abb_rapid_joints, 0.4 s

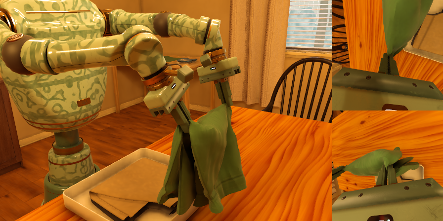R joints 83 15 -68 45 103 -81 45, 683 -112 1080, 31 36 -88, 13 -93 -34, 5. L joints 93 6 -94 40 106 -84 -30, 680 102 1079, 33 0 -94, -94 1 -33, 3. Torso joints 417. Base. Camera 1025 -637 1332, -58 75 -32, 80 60 -3
T_ROB_R: MoveAbsJ [82.6,14.7,-68.4,45.0,103.3,-81.3,44.8], vmax, fine, tool0;
T_ROB_R: g_MoveTo 5.2;
T_ROB_L: MoveAbsJ [93.0,5.5,-93.8,40.3,105.5,-84.4,-29.6], vmax, fine, tool0;
T_ROB_L: g_MoveTo 3.4;
Set_torso [416.7];
Set_base [0.0,0.0,0.0];

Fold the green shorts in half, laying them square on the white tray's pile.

T_ROB_R: MoveAbsJ [81.8,8.3,-66.8,30.8,99.8,-73.4,32.5], vmax, fine, tool0;
T_ROB_R: g_MoveTo 4.6;
T_ROB_L: MoveAbsJ [89.2,-2.1,-92.7,23.9,100.9,-75.5,-40.7], vmax, fine, tool0;
T_ROB_L: g_MoveTo 4.6;
